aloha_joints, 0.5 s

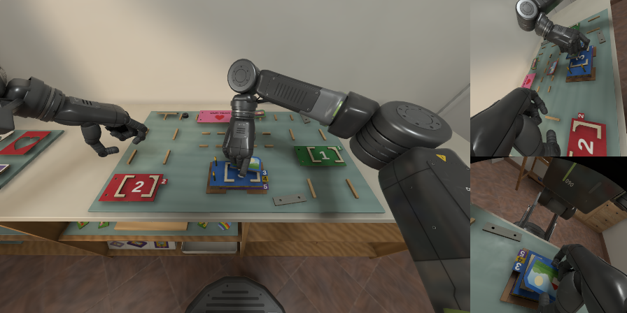R joints 106 13 -86 72 123 -106 -103, 476 -28 64, 8 -5 -100, -98 19 -9, 31, tips 15 15 108, 16 78 108, 6 45 64, -10 41 58, -22 41 53. L joints 115 74 -80 115 108 -72 -7, 456 263 146, 0 0 -100, -64 77 0, 18, tips 17 -24 106, 17 -70 107, 7 -43 74, -9 -40 66, -21 -39 60. Torso joints 149. Base. Head 0 36. Camera 190 2 421, 66 0 -75, 0 -100 0
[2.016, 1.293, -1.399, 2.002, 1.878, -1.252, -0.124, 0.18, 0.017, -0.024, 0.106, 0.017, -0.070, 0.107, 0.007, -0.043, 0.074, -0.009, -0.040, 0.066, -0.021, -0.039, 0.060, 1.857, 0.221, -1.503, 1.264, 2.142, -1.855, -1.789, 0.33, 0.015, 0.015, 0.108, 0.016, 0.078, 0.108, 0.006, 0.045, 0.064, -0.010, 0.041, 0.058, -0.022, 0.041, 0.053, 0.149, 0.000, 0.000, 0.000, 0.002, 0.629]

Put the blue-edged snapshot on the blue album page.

[2.014, 1.292, -1.400, 2.002, 1.877, -1.251, -0.124, 0.18, 0.016, -0.024, 0.106, 0.017, -0.070, 0.107, 0.007, -0.043, 0.074, -0.009, -0.040, 0.066, -0.021, -0.039, 0.059, 1.897, 0.181, -1.598, 1.279, 2.183, -1.852, -1.953, 0.17, 0.016, 0.020, 0.108, 0.017, 0.074, 0.108, 0.006, 0.045, 0.064, -0.010, 0.041, 0.058, -0.021, 0.041, 0.053, 0.149, 0.000, 0.000, 0.000, 0.002, 0.628]
